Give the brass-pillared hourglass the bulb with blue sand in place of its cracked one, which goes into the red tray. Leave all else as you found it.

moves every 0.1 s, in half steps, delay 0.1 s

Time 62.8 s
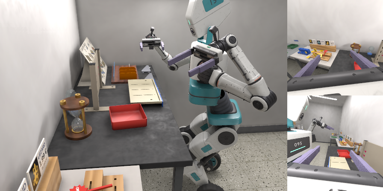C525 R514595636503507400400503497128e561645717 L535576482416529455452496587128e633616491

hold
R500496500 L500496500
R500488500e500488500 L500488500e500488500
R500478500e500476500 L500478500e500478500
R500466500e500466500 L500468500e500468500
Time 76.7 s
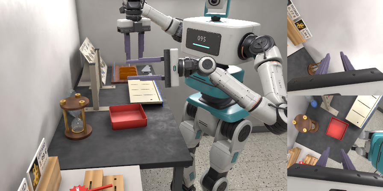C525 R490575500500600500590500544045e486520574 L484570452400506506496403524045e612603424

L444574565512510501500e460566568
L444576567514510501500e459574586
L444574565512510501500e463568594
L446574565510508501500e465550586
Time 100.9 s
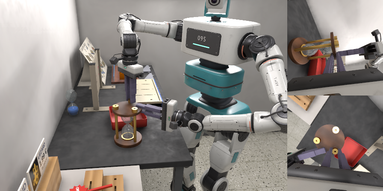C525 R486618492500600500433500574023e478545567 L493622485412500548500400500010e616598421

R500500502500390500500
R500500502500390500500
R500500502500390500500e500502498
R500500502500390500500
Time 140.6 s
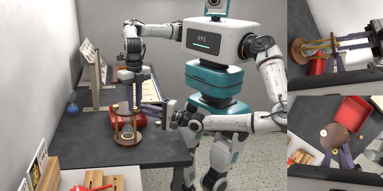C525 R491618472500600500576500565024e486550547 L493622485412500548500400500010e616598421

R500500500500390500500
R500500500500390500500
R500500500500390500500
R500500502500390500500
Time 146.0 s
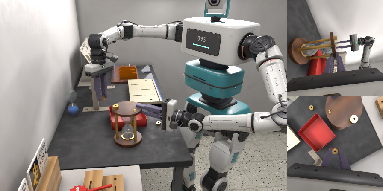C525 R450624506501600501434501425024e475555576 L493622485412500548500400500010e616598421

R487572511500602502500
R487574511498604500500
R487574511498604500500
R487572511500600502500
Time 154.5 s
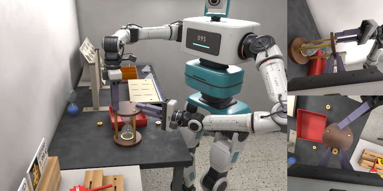C525 R470619478500600500517500401035e483555552 L493622485412500548500400500010e616598421

R502500500500610500500
R500500500500610500500
R500500500500610500500
R500500500500610500500e500494502
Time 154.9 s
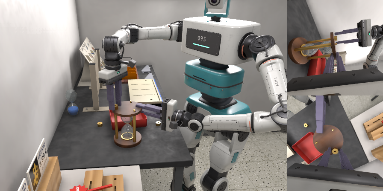C525 R470619478500600500438500421035e483555552 L493622485412500548500400500010e616598421

R500500500500610500500
R500500500500610500500
R500500500500610500500
R500500500500610500500
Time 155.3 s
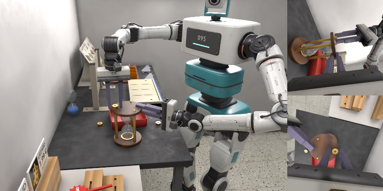C525 R470619478500600500400500493035e483555552 L493622485412500548500400500010e616597421

R500498500500610500500
R500498500500610500500
R500500500500610500500
R500500500500608502500
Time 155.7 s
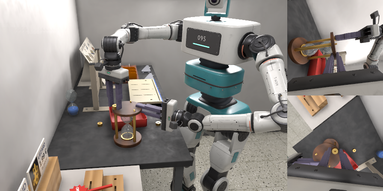C525 R470619478500600500428500569035e483555552 L493622485412500548500400500010e616597421

R500500500500608502500
R500500500500610500500
R500500500500610500500
R500500500500610500500
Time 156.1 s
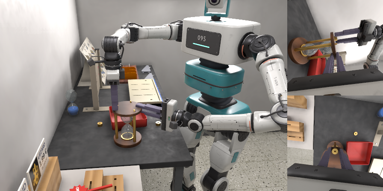C525 R470619478500600500502500600035e483554552 L493622485412500548500400500010e616597421

R500500500500610500500
R500500500500610500500
R500500500500610500500
R500500500500610500500e500490502
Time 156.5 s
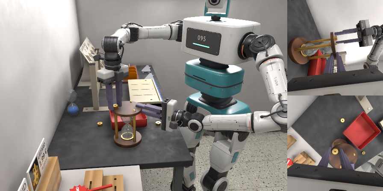C525 R470619478500600500575500566035e482554552 L493622485412500548500400500010e616597421

R500500500500602500500
R500498500500562500500
hold
R502500500500502500500
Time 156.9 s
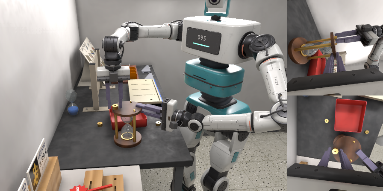C525 R470619478500600500599500513035e482553552 L493622485412500548500400500010e615597421

R502500500500500500465
hold
hold
hold
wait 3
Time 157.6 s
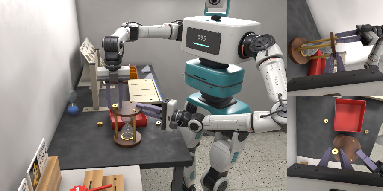C525 R470619478500600500599500513035e482553552 L493622485412500548500400500010e615597421

hold
hold
hold
R500500500500454500500
R500500500500408500500
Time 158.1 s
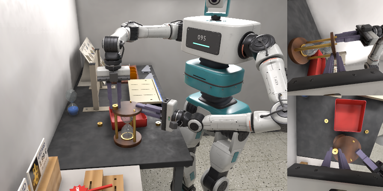C525 R470619478500600500599500513023e482553552 L493622485412500548500400500010e615597421

R500500500500392500500
R500500500500390500500
R500500500500390500500
R500500500500390500500
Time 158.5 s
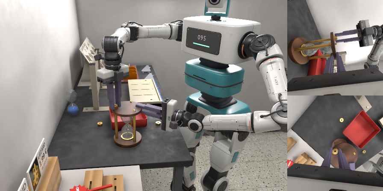C525 R470619478500600500563500577023e482553552 L493622485412500548500400500010e615597421

R500500500500390500500
R500500500500390500500
R500500500500390500500
R500500500500390500500
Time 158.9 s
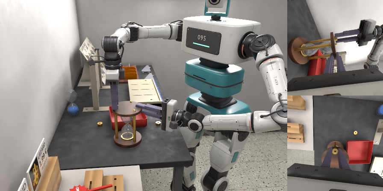C525 R470619478500600500485500599023e483554552 L493622485412500548500400500010e616597421

R500500500500390500500
R500500500500390500500
R500500500500390500500
R500500500500390500500
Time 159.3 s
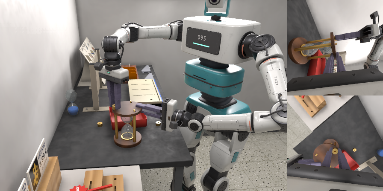C525 R470619478500600500417500556023e483554552 L493622485412500548500400500010e616597421

R500500500500390500500
R500500500500392500500
R500500500500392500500
R500500500500390500500
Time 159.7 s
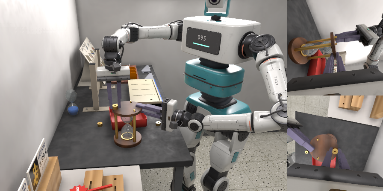C525 R470619478500600500403500476023e483554552 L493622485412500548500400500010e615597421

R500500500500390500500
R500500500500390500500
R500500500500390500500
R500500500500390500500
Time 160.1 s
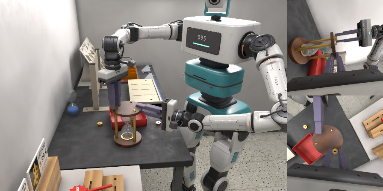C525 R470619478500600500452500412023e483554552 L493622485412500548500400500010e616597421

R500500500500390498500
R500500500500390498500
R500500500500390500500
R500500500500390500500
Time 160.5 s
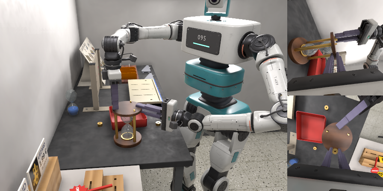C525 R470619478500600500533500406023e483555552 L493622485412500548500400500010e615597421

R500500500500390500500
R500500500500398500512
R500500500500438500500
R500500500500478500500
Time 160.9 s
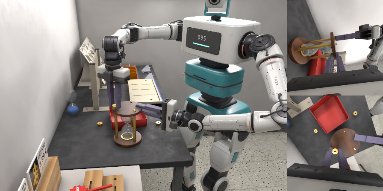C525 R470619478500600500591500459023e483555552 L493622485412500548500400500010e615597421

hold
hold
hold
hold
hold
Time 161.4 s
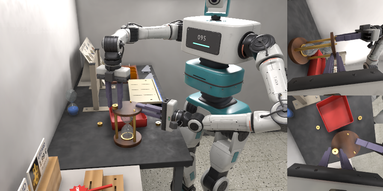C525 R470619478500600500595500468035e483555552 L493622485412500548500400500010e616597421

R500500500500546500500
R500500500500592500500
R500500500500608500500
R500500502500610500500
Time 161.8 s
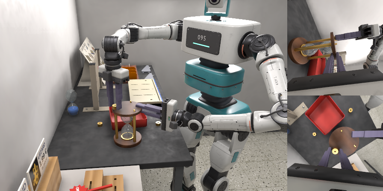C525 R470619478500600500572500430035e483555552 L493622485412500548500400500010e616597421

R500500502500610500500
R500500500500610500500
R500500500500610500500
R500500500500610500500
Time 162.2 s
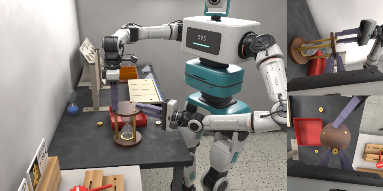C525 R470619478500600500496500400035e483555552 L493622485412500548500400500010e616597421

R500500500500610500500
R502500500500610500500
R502500500500610500500
R500500500500610500500
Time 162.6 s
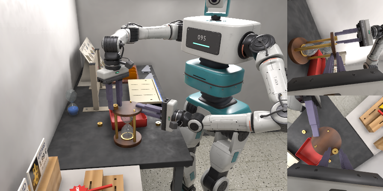C525 R470619478500600500423500436035e483555552 L493622485412500548500400500010e616597421

R500500500500610500500
R500500500500610500500
R500500500500610500500
R500500500500610500500
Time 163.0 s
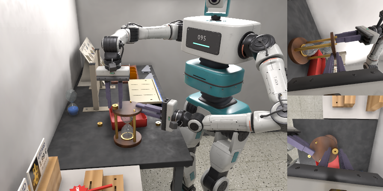C525 R470619478500600500401500514035e483555552 L493622485412500548500400500010e616597421

R500500500500610500500
R500500500500610502500
R500500500500610502500
R500498500500608500500e500492504
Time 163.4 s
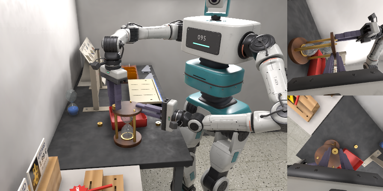C525 R470619478500600500444500583035e483555552 L493622485412500548500400500010e616597421

R500498500500610500500
R500498500500610500500
R500500500500610500500
R500500502500610500500
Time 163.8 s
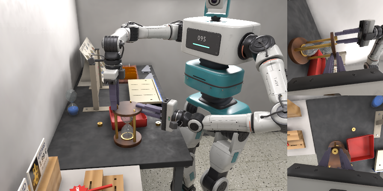C525 R470619478500600500523500597035e483554552 L493622485412500548500400500010e616598421

R502500500500610500500
R500500500500610500500
R500500500500608500500
R500500500500600500500
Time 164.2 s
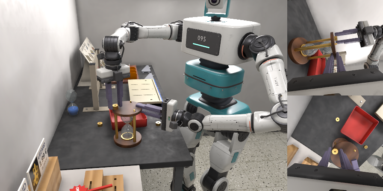C525 R470619478499600500587501548035e482553552 L493622485412500548500400500010e616598421

R502500500500562500500
R502500500500522498500
R500500500
R500500500500500500465
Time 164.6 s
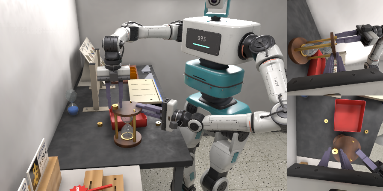C525 R470619478500600500599500512035e482553552 L493622485412500548500400500010e616598421

R500500500
hold
hold
hold
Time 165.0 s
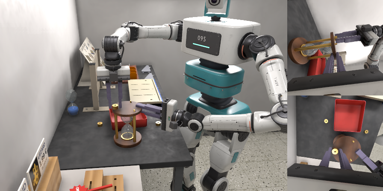C525 R470619478500600500599500512025e483553552 L493622485412500548500400500010e616598421

hold
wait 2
R500500500500454500500
R500500500500408500500
R500500500500392500500
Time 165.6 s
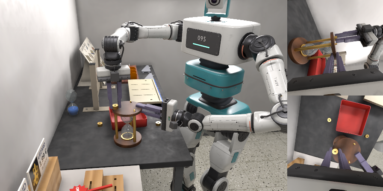C525 R470619478500600500593500536024e483553552 L493622485412500548500400500010e616598421

R500500500500390500500
R500500500500390500500
R500500502500390500500
R502500502500390500500
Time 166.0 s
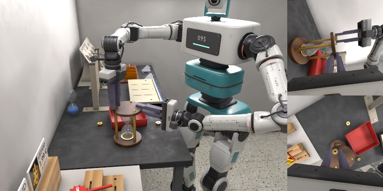C525 R470619478500600500537500593024e483554552 L493622485412500548500400500010e616598421

R502500500500390500500
R500500500500390500500
R500500500500390500500
R500500500500390500500
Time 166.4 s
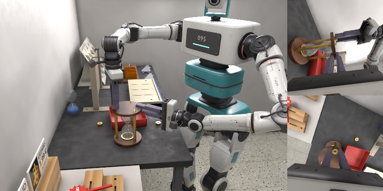C525 R470619478500600500456500590024e483554552 L493622485412500548500400500010e616597421

R500500500500390500500
R500500500500390500500
R500500502500390500500
R500500502500390500500
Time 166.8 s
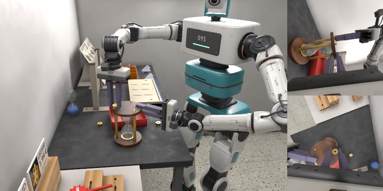C525 R470618478500600500404500528024e483554552 L493622485412500548500400500010e616597421

R500500502500390500500
R500500500500390500500
R500500500500390500500
R500500500500390500500
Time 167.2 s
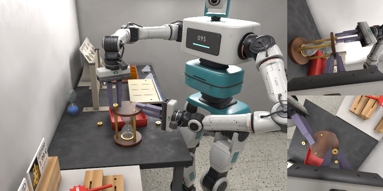C525 R470618478500600500415500447024e483555552 L493622485413500548500400500010e615597421

R498500500500390500500
R498500500500390500500
R498500500500390500500
R500500500500390500500
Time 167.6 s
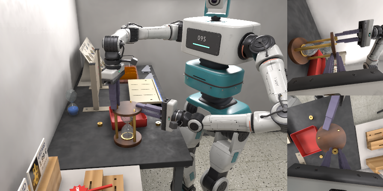C525 R470618478500600500482500402024e482555552 L493622485412500548500400500010e615597421

R500500500500390500500
R500500500500390500500
R500500500500392500500
R500500500500392500500
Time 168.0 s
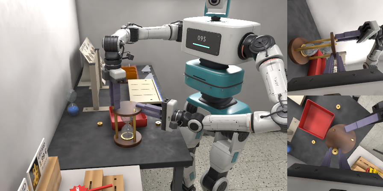C525 R470618478500600500560500420024e482555552 L493622485412500548500400500010e616597421

R500500500500398500510
R500500498500436500500
R500500498500478500500
hold
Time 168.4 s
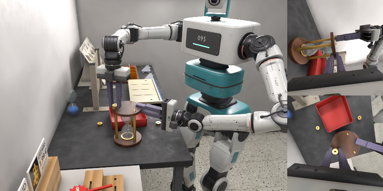C525 R470618478500600500595500467027e482555552 L493622485412500548500400500010e616597421

R500500500
hold
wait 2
R500500500500546500500
R500500500500592500500
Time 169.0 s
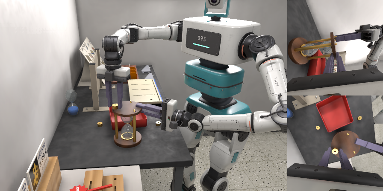C525 R470618478500600500593500463034e482555552 L493622485412500548500400500010e616597421

R500500500500608500500
R500500500500610500500
R500500500500610500500
R500500500500610500500
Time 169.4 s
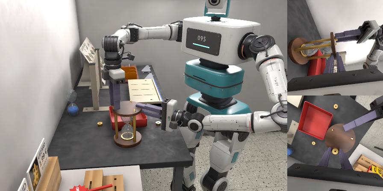C525 R470618478500600500537500407034e482555552 L493622485412500548500400500010e616597421

R500500500500610500500
R500500500500610500500
R502500500500610500500
R502500500500610500500
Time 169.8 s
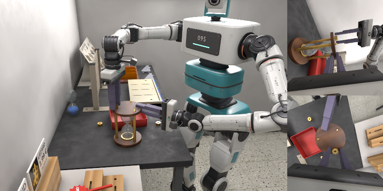C525 R470618478500600500456500410034e483555552 L493622485412500548500400500010e616597421

R500500500500610500500
R500498500500610500500
R500498500500610500500
R500500500500610500500e500492502
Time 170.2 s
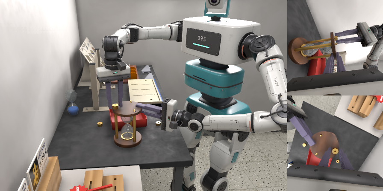C525 R470618478500600500404500472034e483555552 L493622485412500548500400500010e616597421

R500500500500608500500
R500500500500608500500
R500500500500610500500
R500500500500610500500
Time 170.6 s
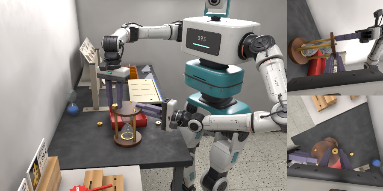C525 R470618478500600500415500552034e483554552 L493622485412500548500400500010e616597421

R500500500500610502500
R500500500500610502500
R500500500500610500500
R500500500500610500500
